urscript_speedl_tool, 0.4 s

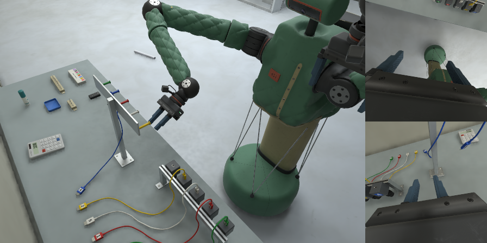R -112 736 743, -69 50 -53, -61 0 79, 36. L 356 352 460, 0 100 0, -59 0 81, 110. Base. Camera 901, 0 70 72, 100 -1 0

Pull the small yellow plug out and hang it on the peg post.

speedl(in_tool([0.001, -0.245, -0.001, 0.00, 0.00, 0.00]), a=5) # right
rq_move(172) # right
speedl(in_tool([0.000, -0.002, 0.000, 0.00, 0.00, 0.00]), a=5) # left
rq_move(0) # left
set_base([0.000, 0.000, 0.000])
